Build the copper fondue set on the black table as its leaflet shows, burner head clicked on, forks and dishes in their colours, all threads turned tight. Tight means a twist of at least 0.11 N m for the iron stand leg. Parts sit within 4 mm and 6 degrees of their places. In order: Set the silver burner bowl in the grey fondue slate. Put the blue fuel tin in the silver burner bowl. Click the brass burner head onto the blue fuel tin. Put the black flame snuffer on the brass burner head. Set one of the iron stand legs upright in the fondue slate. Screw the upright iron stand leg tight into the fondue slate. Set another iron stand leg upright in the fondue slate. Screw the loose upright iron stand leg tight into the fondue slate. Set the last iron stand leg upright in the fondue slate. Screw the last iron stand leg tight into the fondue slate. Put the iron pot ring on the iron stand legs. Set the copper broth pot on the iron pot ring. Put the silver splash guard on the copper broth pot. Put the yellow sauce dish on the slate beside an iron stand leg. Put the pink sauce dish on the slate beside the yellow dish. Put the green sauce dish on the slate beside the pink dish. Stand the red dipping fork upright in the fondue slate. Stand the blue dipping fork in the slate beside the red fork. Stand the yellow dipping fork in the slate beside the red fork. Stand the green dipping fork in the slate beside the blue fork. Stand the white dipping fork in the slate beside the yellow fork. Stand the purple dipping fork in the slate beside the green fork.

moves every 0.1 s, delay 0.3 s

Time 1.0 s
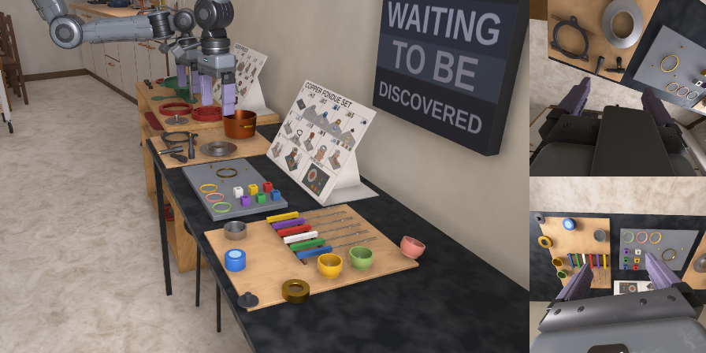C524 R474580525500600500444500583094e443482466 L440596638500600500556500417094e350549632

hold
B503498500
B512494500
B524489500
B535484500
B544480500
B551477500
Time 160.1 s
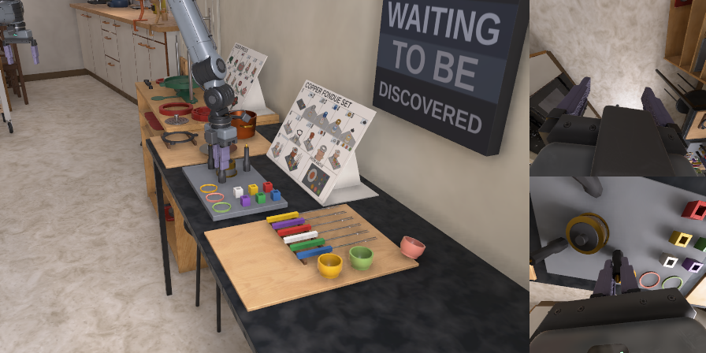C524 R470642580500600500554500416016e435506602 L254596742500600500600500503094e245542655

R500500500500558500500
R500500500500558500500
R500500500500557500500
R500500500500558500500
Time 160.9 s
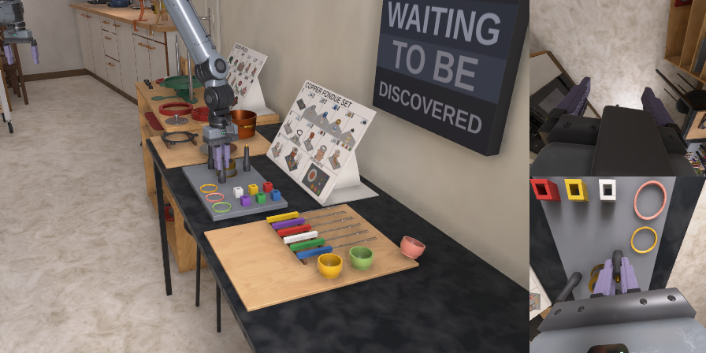C524 R470642580500600500406500465016e432507597 L254596742500600500600500503094e245542655

R500500500500558500500
R500500500500558500500
R500500500500558500500
R500500500500558500500
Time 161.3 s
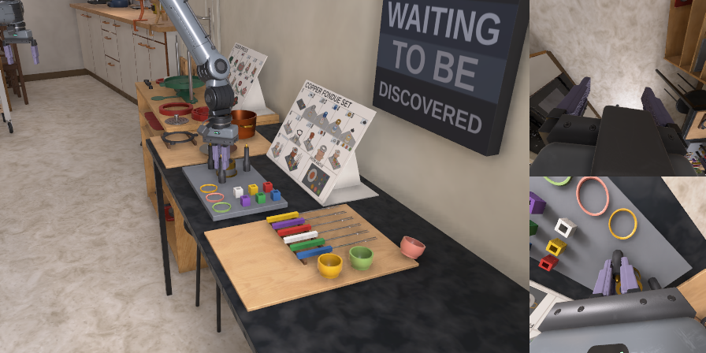C524 R470642580500600499414500551016e429508595 L254596742500600500600500503094e245542655

R500500500500557500500
R500500500500557499500
R500500500500558500500
R500500500500558500500e493509501
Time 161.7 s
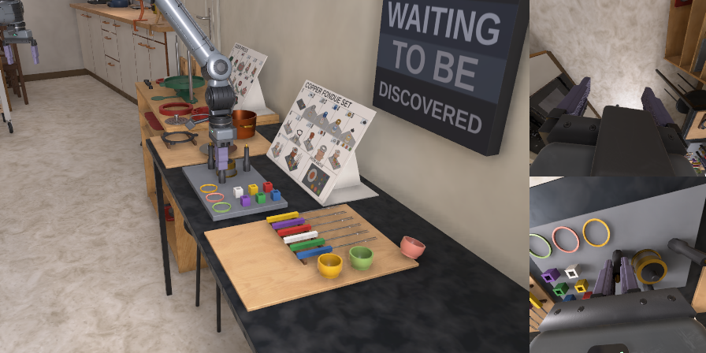C524 R470642580500600500485500599016e425512593 L254596742500600500600500503094e245542655

R500500500500557500500
R500500500500544500500
R500500500500521500500
R500500500500505500500
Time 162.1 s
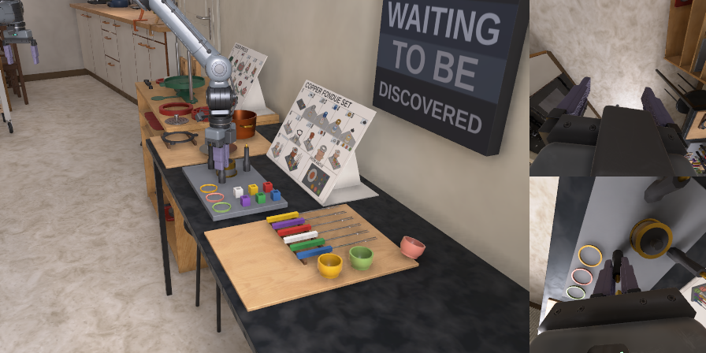C524 R470642580499600500567500574016e422517593 L254596742500600500600500503094e245542655

hold
hold
hold
R500500500500500500510
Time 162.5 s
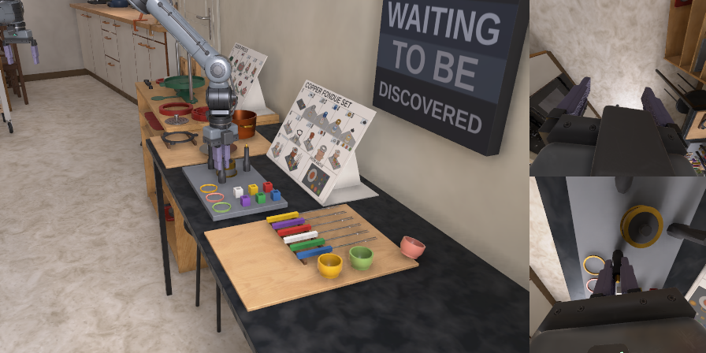C524 R470642580500600500580500560016e421518593 L254596742500600500600500503094e245542655

R500500500500500500509
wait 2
R500500500500487500500
R500500500500463500500
R500500500500447500500
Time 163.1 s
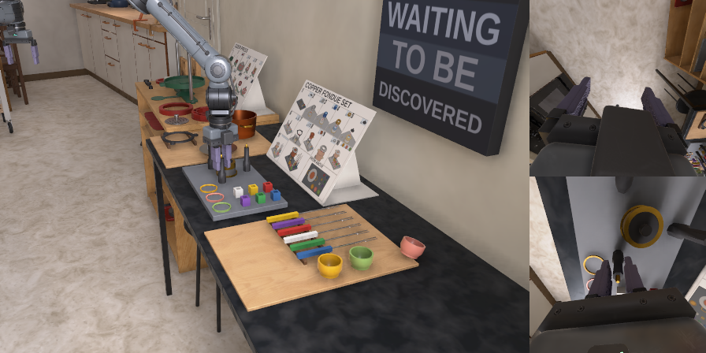C524 R470642580500600500580500560025e421518593 L254596742500600500600500503094e245542655

R500500500500443500500
R500500500500443500500
R500500500500443500500
R500500500500443500500
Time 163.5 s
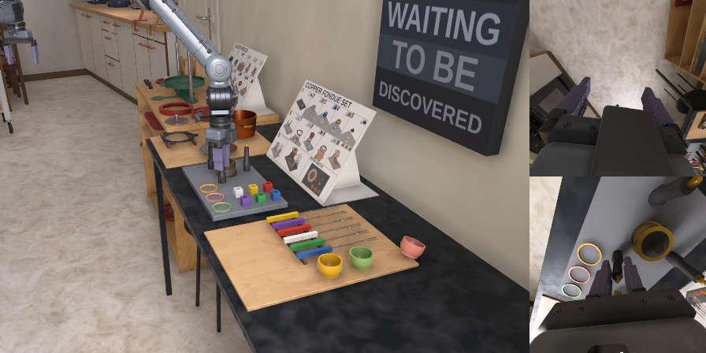C524 R470642580500600500522500598025e423514593 L254596742500600500600500503094e245542655

R500500500500443500500
R500500500500443500500
R501500500500443500500
R501500500500442500500
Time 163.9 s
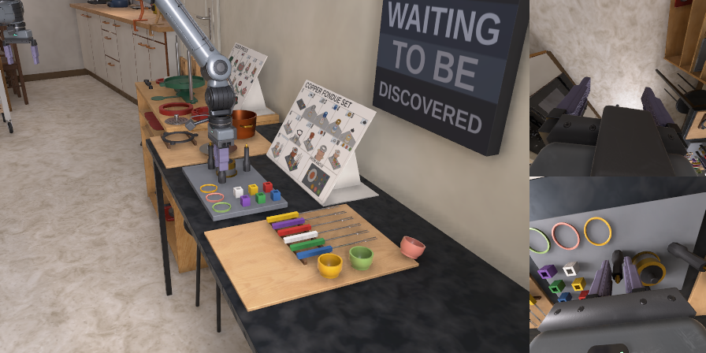C524 R470642580500600500439500579025e427510594 L254596742500600500600500503094e245542655

R500500500500443500500
R500499500500443499500
R500500500500443500500
R500500500500443500500
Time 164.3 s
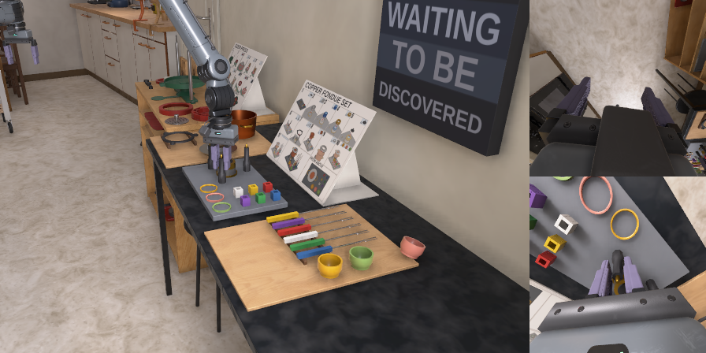C524 R470642580500600500400500503025e430508596 L254596742500600500600500503094e245542655

R500500501500443500500
R500500500500442500500
R501500500500443500500
R500500499500443500500
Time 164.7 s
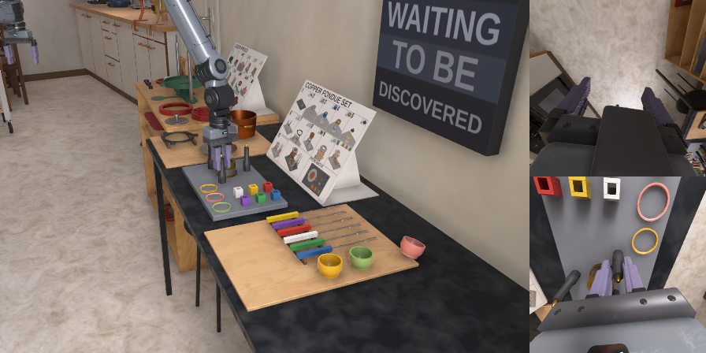C524 R470642580500600500434500424025e433507598 L254596742500600500600500503094e245542655

R500500500500442500500
R500500500500443500500
R500500500500443500500
R500500500500443500500
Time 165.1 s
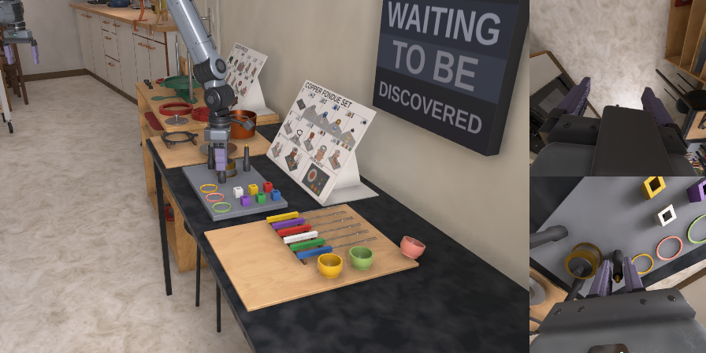C524 R470642580500600500517500401025e434506601 L254596742500600500600500503094e245542655

R500500500500443500500
R500500500500443500500e504502509
R500500500500442500500
R500500501500442500500
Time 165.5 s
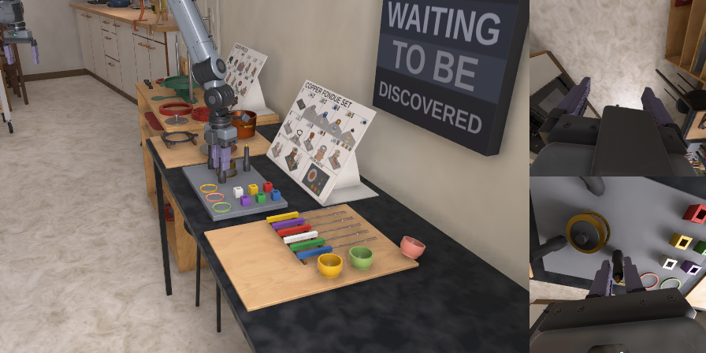C524 R470642580500600500587500450025e436506603 L254596742500600500600500503094e245542655

R499500499500443501500
R499500499500443501500
R500500500500443500500
R500500500500449500500
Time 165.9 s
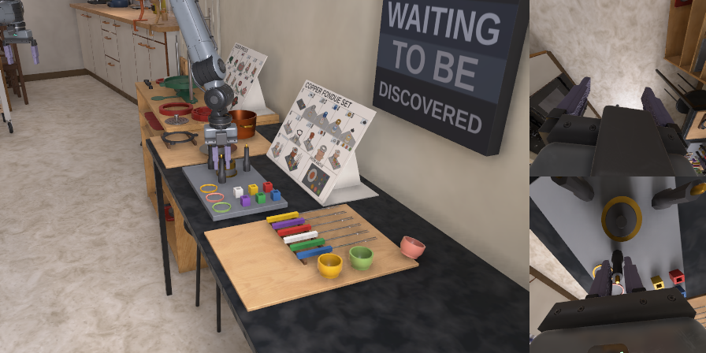C524 R470642580500600500593500536025e437507607 L254596742500600500600500503094e245542655

R500500500500461500500
R500500500500469500500
R500500500500471500484
R500500500500478500500
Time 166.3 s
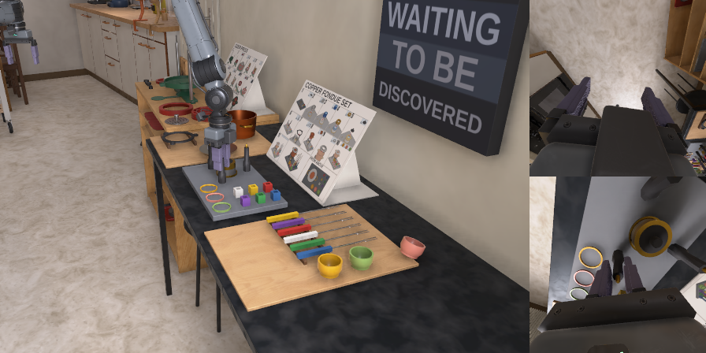C524 R470642580500600500543500590025e438509609 L254596742500600500600500503094e245542655

hold
hold
R500500500500500500500
hold
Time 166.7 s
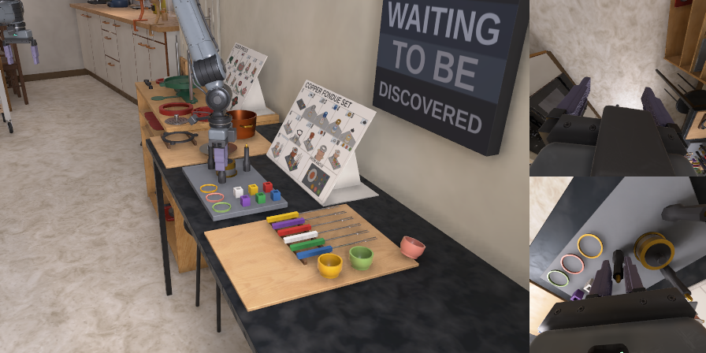C524 R470642580500600500514500599016e438510611 L254596742500600500600500503094e245542655

hold
R500500500500515500500
R500500500500539500500
R500500500500553500500
R500500500500556500500
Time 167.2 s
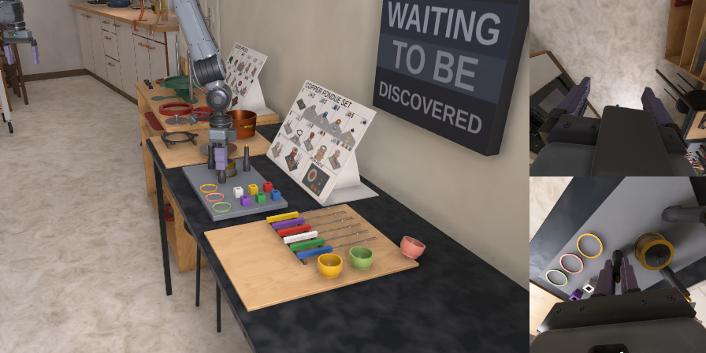C524 R470642580500600500523500597015e438510611 L254596742500600500600500503094e246542655

R500500500500556500500
R500500500500556500500
R500500500500556500500
R500500500500556500500
